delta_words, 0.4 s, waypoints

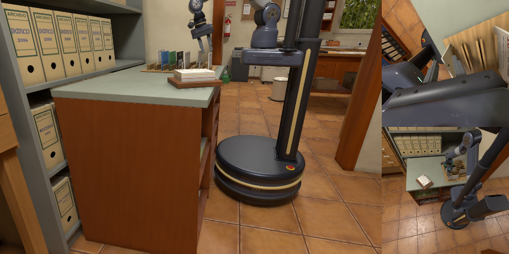R 89 59 1261, 30 95 -5, -89 30 33, 36. Base. Camera 968, 1 38 93, 100 -1 0

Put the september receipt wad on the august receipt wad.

R right 23 up 10 away 58 tipaway 13 ccw 10 tipleft 15 B500500500
